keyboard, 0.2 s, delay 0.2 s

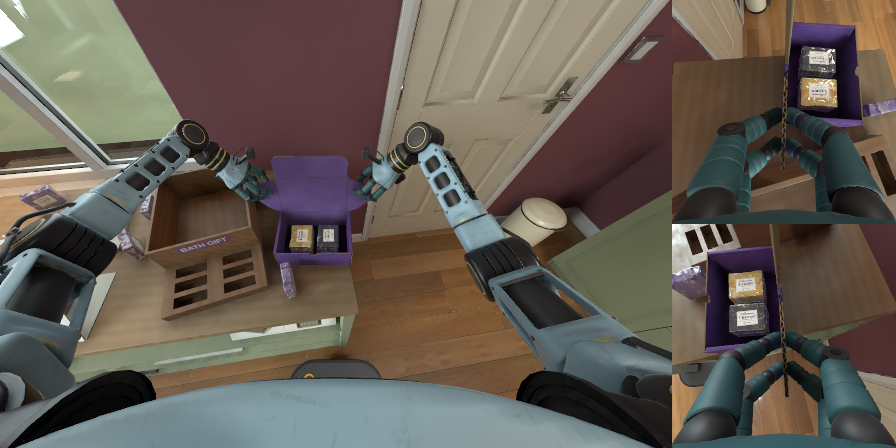R 72 484 456, -57 82 5, 9 0 100, 0, tips 19 -7 131, 19 6 131, -19 9 130, -19 -5 130. L -208 483 455, 57 82 3, 6 -1 -100, 0, tips 19 6 131, 19 -7 131, -19 -8 130, -19 6 130. Base. Head 0 54. Camera 1476, 0 82 58, 100 0 0

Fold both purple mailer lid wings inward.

R> a1 r1 s5 e8 L> d1 s5 q8
